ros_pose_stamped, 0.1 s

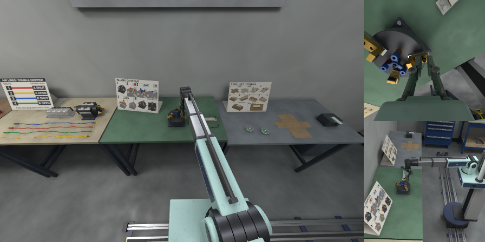R 769 134 111, 0 0 -100, -64 -77 0, 13. Base. Head -1 47. Camera 35 169 821, 68 -1 -73, -2 -100 0
pose: {position: {x: 0.7686, y: 0.1339, z: 0.1106}, orientation: {x: -0.940, y: 0.341, z: 0.001, w: 0.000}}
gripper: {position: 0.0128}
base: {forward: 0.0000, left: 0.0000, turn_left: 0.000}
head: {pan: -0.016, tilt: 0.817}

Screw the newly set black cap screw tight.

pose: {position: {x: 0.7685, y: 0.1340, z: 0.1108}, orientation: {x: -0.941, y: 0.337, z: 0.001, w: 0.000}}
gripper: {position: 0.0069}
base: {forward: 0.0000, left: -0.0001, turn_left: 0.000}
head: {pan: -0.014, tilt: 0.816}
